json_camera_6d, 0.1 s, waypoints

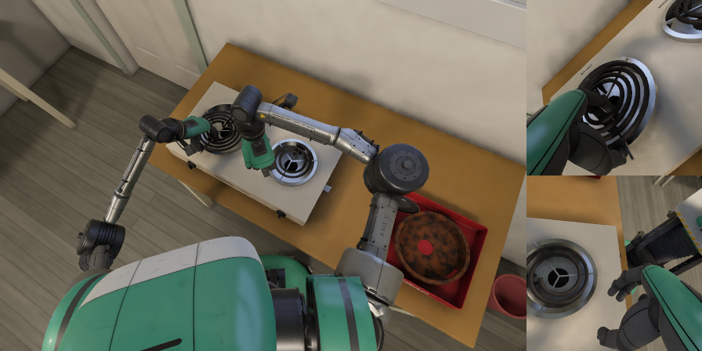R -4 -57 776, -9 0 100, 34 94 3, 46, tips 15 16 124, 24 77 126, 6 77 125, -10 40 66, -21 39 59. L -185 -104 898, 6 42 91, -64 71 -28, 29, tips 15 -25 123, 25 -74 124, 7 -65 124, -10 -43 56, -22 -42 51. Base. Camera 888, -6 -34 -94
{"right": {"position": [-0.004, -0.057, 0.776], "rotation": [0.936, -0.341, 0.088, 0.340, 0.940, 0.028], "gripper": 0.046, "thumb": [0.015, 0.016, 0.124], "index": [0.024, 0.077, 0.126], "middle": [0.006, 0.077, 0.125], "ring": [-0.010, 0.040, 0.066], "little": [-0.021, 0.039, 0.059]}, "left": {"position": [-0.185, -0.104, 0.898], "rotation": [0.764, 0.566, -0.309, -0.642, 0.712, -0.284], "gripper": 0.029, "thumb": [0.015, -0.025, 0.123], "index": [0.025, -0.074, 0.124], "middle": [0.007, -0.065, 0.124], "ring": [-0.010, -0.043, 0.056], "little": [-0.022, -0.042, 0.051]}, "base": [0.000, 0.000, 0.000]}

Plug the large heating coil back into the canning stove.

{"right": {"position": [-0.004, -0.057, 0.776], "rotation": [0.937, -0.338, 0.087, 0.337, 0.941, 0.031], "gripper": 0.046, "thumb": [0.015, 0.017, 0.125], "index": [0.024, 0.077, 0.125], "middle": [0.006, 0.077, 0.125], "ring": [-0.010, 0.041, 0.065], "little": [-0.021, 0.039, 0.060]}, "left": {"position": [-0.180, -0.114, 0.900], "rotation": [0.763, 0.561, -0.321, -0.641, 0.721, -0.264], "gripper": 0.013, "thumb": [0.020, -0.045, 0.118], "index": [0.022, -0.056, 0.120], "middle": [0.006, -0.059, 0.122], "ring": [-0.010, -0.043, 0.056], "little": [-0.022, -0.042, 0.051]}, "base": [0.000, 0.000, -0.001]}
